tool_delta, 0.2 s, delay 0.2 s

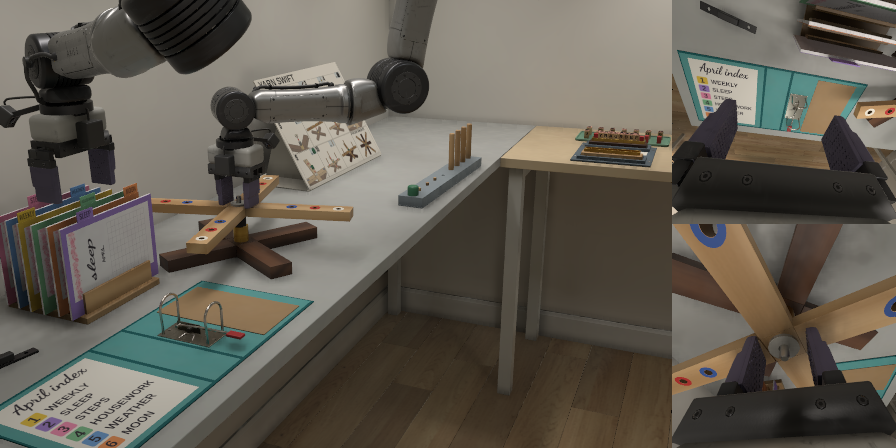R -194 410 1393, 0 100 0, 90 0 -44, 47. L -371 279 1034, 0 100 0, 44 0 90, 94. Base. Camera 518, -1 32 95, 100 2 0

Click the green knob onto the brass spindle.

R501501483500500500500 B500500500
